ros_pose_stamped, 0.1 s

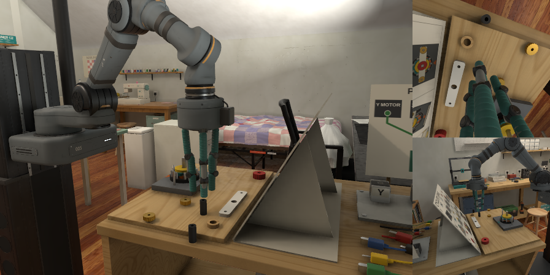R 610 -110 78, 0 0 -100, -50 -86 0, 34. Base. Camera 891 -716 330, -40 90 -20, 92 40 -2
pose: {position: {x: 0.6102, y: -0.1096, z: 0.0783}, orientation: {x: -0.965, y: 0.260, z: -0.001, w: 0.001}}
gripper: {position: 0.0337}
base: {forward: 0.0000, left: 0.0000, turn_left: 0.000}

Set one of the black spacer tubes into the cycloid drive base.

pose: {position: {x: 0.6102, y: -0.1096, z: 0.0733}, orientation: {x: -0.965, y: 0.261, z: -0.001, w: 0.001}}
gripper: {position: 0.0342}
base: {forward: -0.0002, left: 0.0000, turn_left: 0.000}
